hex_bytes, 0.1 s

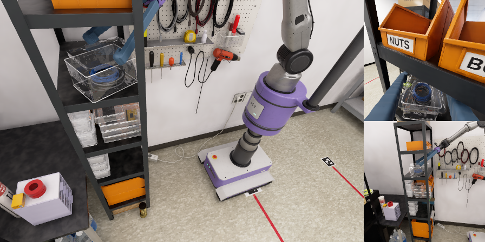R -249 365 689, -58 49 -65, -75 -1 66, 160. Camera 1119, 7 72 69, 99 -10 0

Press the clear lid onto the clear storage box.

8097F881D80580C80635A
